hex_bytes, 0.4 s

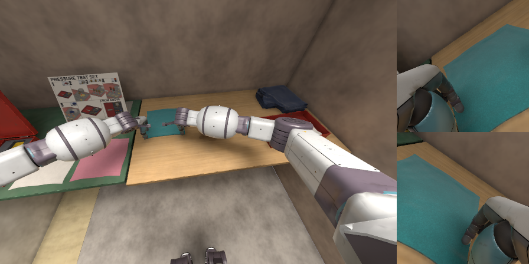R -108 677 591, 0 100 3, -13 -3 99, 26, tips 21 26 154, 22 91 155, 8 54 92. L -336 676 559, 0 100 2, 14 2 -99, 26, tips 21 -26 153, 22 -90 154, 9 -54 93. Base. Camera 699, 0 77 64, 100 0 0

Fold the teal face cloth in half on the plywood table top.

8007FC81A800800800E2C8008767F38117A18028008008008047F981A800800800D817FF7B47FF806833801800800800800800800
